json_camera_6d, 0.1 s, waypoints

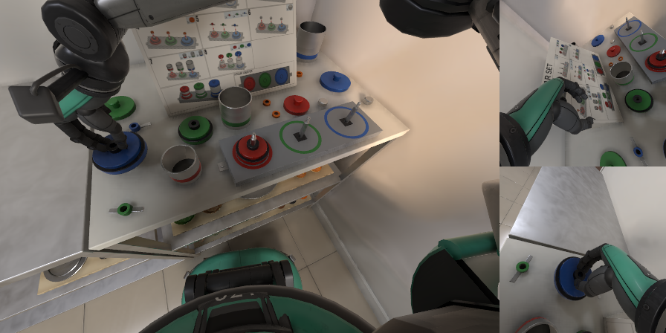R -274 -45 331, -4 50 87, -100 -3 -3, 20, tips 15 29 124, 24 65 125, 6 64 124, -10 40 58, -21 40 53. L -217 -280 300, -3 48 88, -82 49 -29, 39, tips 16 -20 124, 24 -73 126, 7 -74 126, -10 -41 66, -22 -40 59. Base. Camera 351, 4 -49 -87
{"right": {"position": [-0.274, -0.045, 0.331], "rotation": [-0.015, 0.867, -0.498, -0.999, -0.031, -0.025], "gripper": 0.020, "thumb": [0.015, 0.029, 0.124], "index": [0.024, 0.065, 0.125], "middle": [0.006, 0.064, 0.124], "ring": [-0.010, 0.040, 0.058], "little": [-0.021, 0.040, 0.053]}, "left": {"position": [-0.217, -0.280, 0.300], "rotation": [0.570, 0.727, -0.382, -0.821, 0.488, -0.295], "gripper": 0.039, "thumb": [0.016, -0.020, 0.124], "index": [0.024, -0.073, 0.126], "middle": [0.007, -0.074, 0.126], "ring": [-0.010, -0.041, 0.066], "little": [-0.022, -0.040, 0.059]}, "base": [0.000, 0.000, 0.000]}

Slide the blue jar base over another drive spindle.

{"right": {"position": [-0.219, -0.085, 0.286], "rotation": [-0.024, 0.865, -0.502, -0.999, -0.040, -0.021], "gripper": 0.005, "thumb": [0.017, 0.048, 0.118], "index": [0.023, 0.055, 0.122], "middle": [0.006, 0.054, 0.121], "ring": [-0.011, 0.042, 0.056], "little": [-0.021, 0.040, 0.052]}, "left": {"position": [-0.216, -0.279, 0.300], "rotation": [0.577, 0.722, -0.381, -0.816, 0.497, -0.295], "gripper": 0.039, "thumb": [0.015, -0.019, 0.124], "index": [0.024, -0.074, 0.126], "middle": [0.006, -0.074, 0.125], "ring": [-0.010, -0.041, 0.065], "little": [-0.021, -0.040, 0.059]}, "base": [0.000, 0.000, 0.000]}
